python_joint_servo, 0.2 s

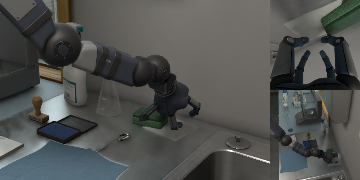R joints 35 30 46 -34 -36 -25, 553 -199 964, 68 8 -73, 68 32 66, 50, tips 0 -33 146, 33 0 147, 0 33 147, -33 0 147. Torso joints 588. Base. Camera -495 -768 1498, 76 53 -36, 57 -82 0
arm.servo_j([0.611, 0.529, 0.806, -0.594, -0.635, -0.440])
arm.gripper.move(0.050)
arm.move_thumb(0.000, -0.033, 0.146)
arm.move_index(0.033, 0.000, 0.147)
arm.move_middle(0.000, 0.033, 0.147)
arm.move_ring(-0.033, 0.000, 0.147)
torso.move(0.588)
base.move(0.000, 0.000, 0.000)

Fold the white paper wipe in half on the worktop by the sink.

arm.servo_j([0.632, 0.597, 0.587, -0.589, -0.488, -0.487])
arm.gripper.move(0.052)
arm.move_thumb(0.000, -0.034, 0.146)
arm.move_index(0.034, 0.000, 0.147)
arm.move_middle(0.000, 0.034, 0.147)
arm.move_ring(-0.034, 0.000, 0.147)
